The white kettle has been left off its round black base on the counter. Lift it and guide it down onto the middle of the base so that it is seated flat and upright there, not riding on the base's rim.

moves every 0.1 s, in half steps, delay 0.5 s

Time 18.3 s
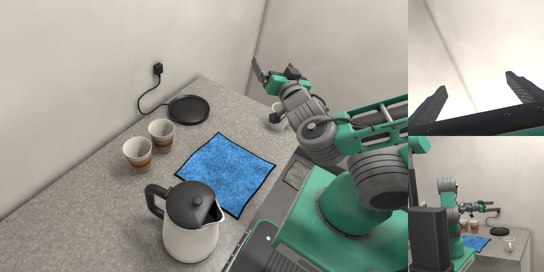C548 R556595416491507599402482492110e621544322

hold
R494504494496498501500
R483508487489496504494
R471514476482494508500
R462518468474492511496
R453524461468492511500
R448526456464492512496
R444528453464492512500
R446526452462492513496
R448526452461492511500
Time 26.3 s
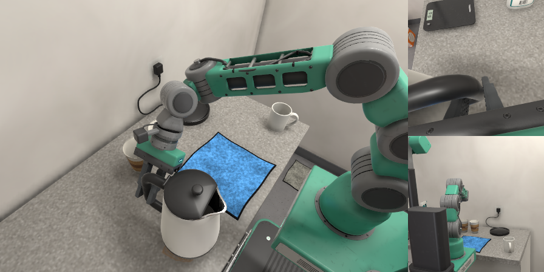C548 R467642323470582451413498550024e566551340

R506496498495500491500
R506494498
hold
hold
hold
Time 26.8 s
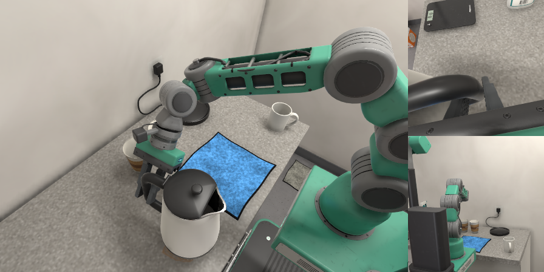C548 R467642323471582450413499550025e566551340

hold
hold
R513490515497506492500
R521486531497510492500
R530480547496514493500
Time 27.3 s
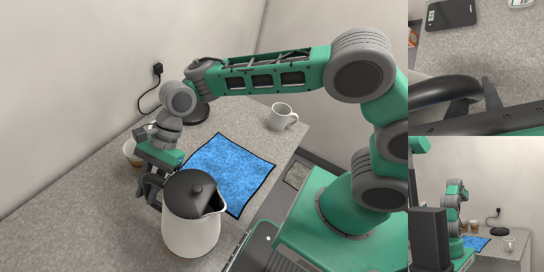C548 R468642323471581450413500550025e566551340

R534478558496516493500
R537478574497520492500
R541478586497524492500
R544480595497528492500
R546482603497530492500
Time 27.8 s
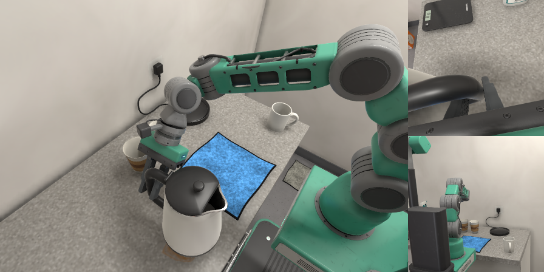C548 R470640328468582452417500555025e570549341

R545484605496528495500
R544486608496528495500
R541488611496530495500
R540488609496530493500
R538490610496530493500
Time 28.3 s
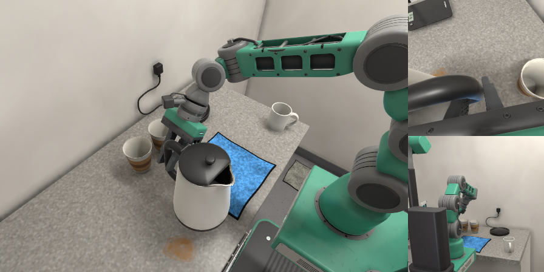C548 R479636348460582459429500570025e578545342

R537490612496530495500
R537492612496530495500
R535492613496530495500
R531494614497530497500
R529494615495532497500
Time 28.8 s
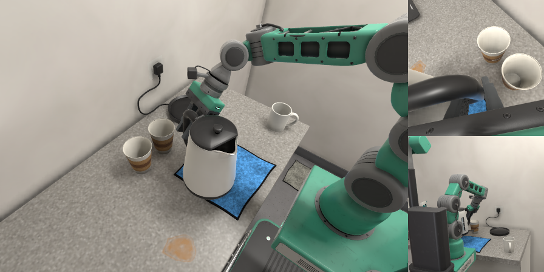C548 R490634379451582473451500587025e587544346

R527494613495532497500
R525496614495530497500
R523500615497530499500
R521500613496530499500
R514500613496530499500
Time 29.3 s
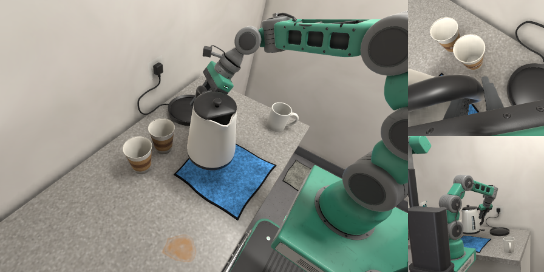C548 R498633405446583486473498596025e588545351

R511504616494530500500
R505510616496530499500
R498512610496530501500
R488514599496528501500
R482516586494524502500
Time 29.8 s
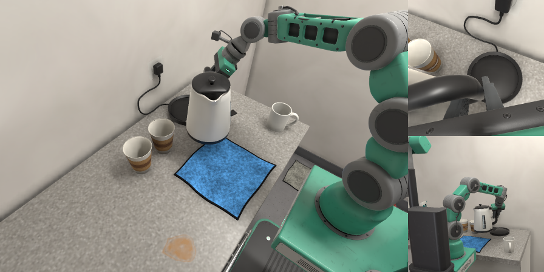C548 R504634438445583503502498600025e587551364

R476516569496520501500
R475516552497518503500
R475512533495514504500
R480506521495510504500
R488502508
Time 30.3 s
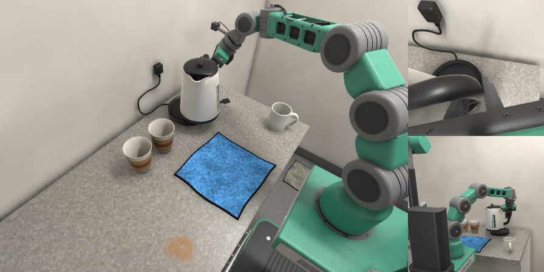C548 R503639466448584517526497596025e582563378

hold
hold
R501490496492500507500
R501492496490500509500
hold
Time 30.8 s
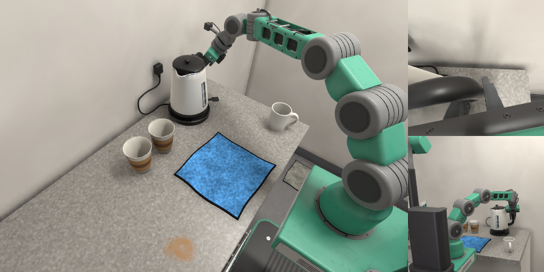C548 R498644475451584523536496593025e578570382

hold
R500494494493500504500
hold
hold
R503492495493500504500
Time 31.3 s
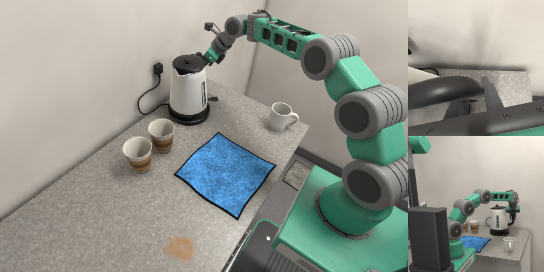C548 R498644475448583522537498593025e579571383

hold
hold
R501504496
R501514496491500503500
R501520496
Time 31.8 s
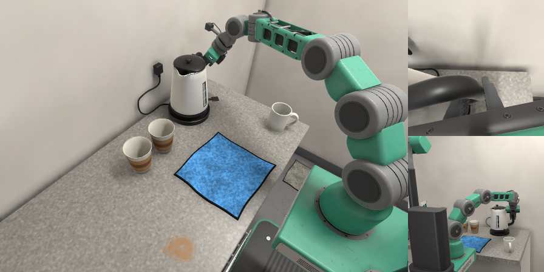C548 R497644475448582522536498593025e579571383

R501514497
R503510495
R502508493
hold
hold
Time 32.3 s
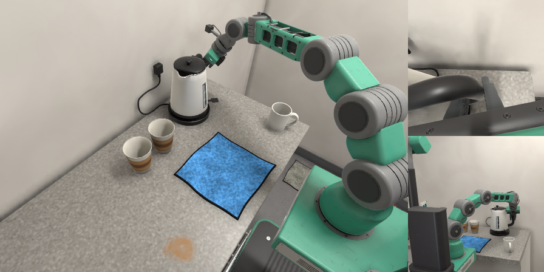C548 R497647476447582521536500593025e579573384

R501502496500500500517
hold
hold
hold
hold
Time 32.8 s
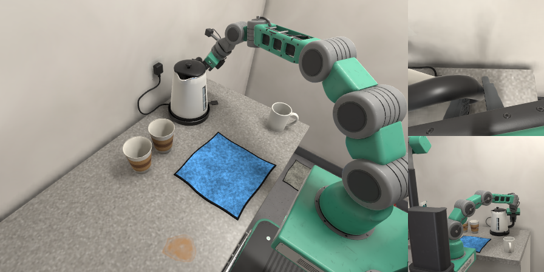C548 R497650476447582521537500593025e578574385

hold
R501500497
R511486494
R522468491500500500504
R534450487
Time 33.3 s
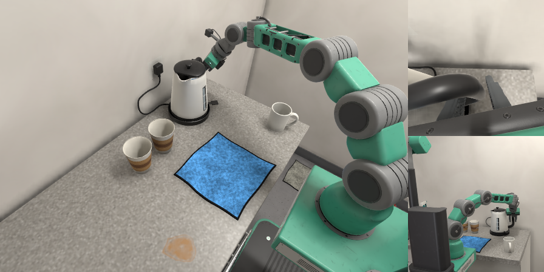C548 R497650475447582522536499593042e578573384

R541436484500500500512
R549426488
R556424496500500500529
R557434513
R551448527497500499524
